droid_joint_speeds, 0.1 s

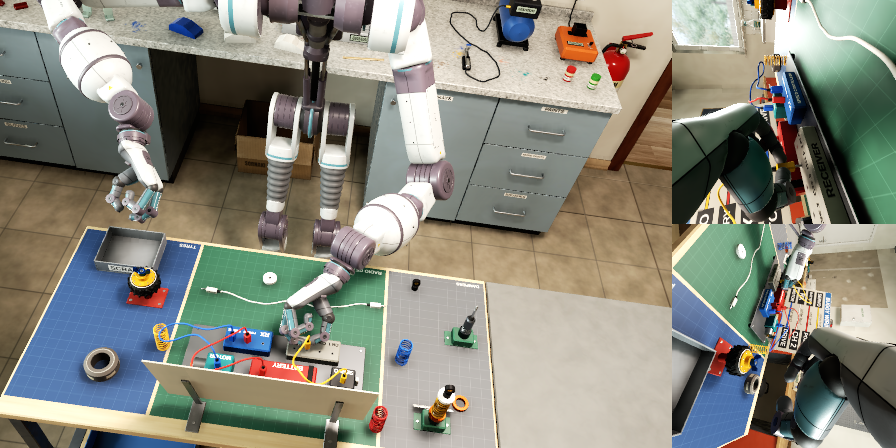R joints 7 85 -19 134 10 -33 4, 571 -374 207, 72 -38 -58, 47 88 0, 12, tips 24 36 133, 26 81 135, 9 54 92. L joints 30 22 -27 102 25 -42 -60, 767 95 72, 81 18 -56, -27 96 -7, 1, tips 25 -42 133, 27 -69 136, 9 -56 80. Torso joints 548. Base. Camera 1475 116 1293, -67 0 -74, -10 99 10

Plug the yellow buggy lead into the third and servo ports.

[0.01, -0.01, -0.01, 0.00, 0.01, -0.01, -0.02, 0.90, 0.000, 0.000, 0.000, 0.000, 0.000, 0.000, 0.000, 0.000, 0.000, -0.01, 0.00, -0.01, -0.03, 0.00, 0.04, -0.01, 1.00, 0.000, 0.000, 0.000, 0.000, 0.000, 0.000, 0.000, 0.000, 0.000, 0.000, 0.000, 0.000, 0.00]
